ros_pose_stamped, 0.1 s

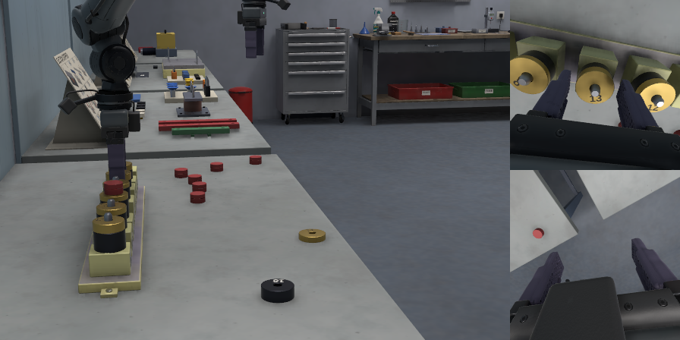R 348 -535 272, 0 0 -100, 0 -100 0, 94. L 466 207 97, 0 0 -100, 33 -94 0, 62. Base. Camera -71 1508 415, 20 -95 -22, -98 -20 -1
right_pose: {position: {x: 0.3483, y: -0.5351, z: 0.2716}, orientation: {x: -1.000, y: 0.000, z: 0.000, w: 0.000}}
right_gripper: {position: 0.0940}
left_pose: {position: {x: 0.4664, y: 0.2071, z: 0.0969}, orientation: {x: -0.986, y: -0.169, z: -0.001, w: 0.001}}
left_gripper: {position: 0.0621}
base: {forward: 0.0000, left: 0.0000, turn_left: 0.000}

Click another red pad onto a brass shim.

right_pose: {position: {x: 0.3482, y: -0.5354, z: 0.2716}, orientation: {x: -1.000, y: 0.000, z: 0.000, w: 0.000}}
left_pose: {position: {x: 0.4666, y: 0.2061, z: 0.1029}, orientation: {x: -0.986, y: -0.169, z: -0.001, w: 0.001}}
base: {forward: 0.0001, left: 0.0001, turn_left: 0.000}
